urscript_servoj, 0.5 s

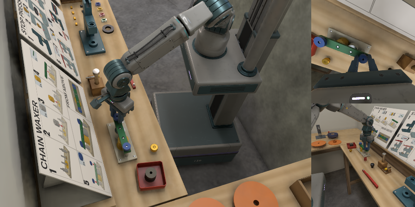R joints -63 46 -36 81 29 61 161, 510 391 77, 1 1 -100, 64 -77 0, 27. Torso joints 448. Camera 552 1019 996, -16 -58 -79, -99 13 10
servoj([-1.0984, 0.8098, -0.6289, 1.4211, 0.5109, 1.0669, 2.8149])
rq_move(193)
set_torso([0.448])

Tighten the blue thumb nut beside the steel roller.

servoj([-1.0904, 0.8104, -0.6206, 1.4166, 0.5109, 1.0737, 2.7980])
rq_move(158)
